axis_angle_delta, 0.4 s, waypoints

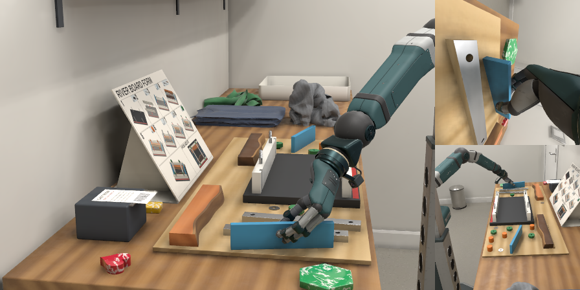R 674 -502 49, 5 -75 -66, 97 19 -14, 31, tips 15 24 125, 21 70 126, 5 70 126. Base. Camera 1759 -435 462, -96 -17 -23, -17 99 -1

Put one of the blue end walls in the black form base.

position: 0.0 0.0 -0.2; rotation: -0.33 0.75 -0.57 0.1; gripper: 2.1; thumb: 0.0 0.5 0.0; index: 0.0 -0.6 0.0; middle: 0.0 -0.6 0.0
base: -0.1 0.0 0.1
